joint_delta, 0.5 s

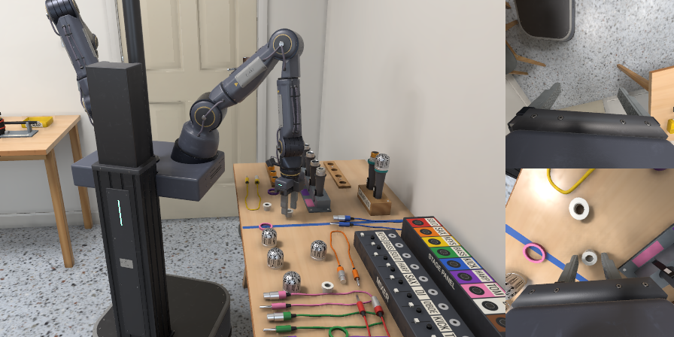R joints 82 29 -18 124 56 14 -37, 20 -494 31, 0 0 -100, 92 -39 0, 44. L joints 24 3 -5 105 -19 63 -22, 337 427 288, 0 0 -100, 0 100 0, 110. Torso joints 536. Base. Camera -1307 -731 734, 89 24 -38, 27 -96 0

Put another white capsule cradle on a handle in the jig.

R510507513498510493490473 B500500500
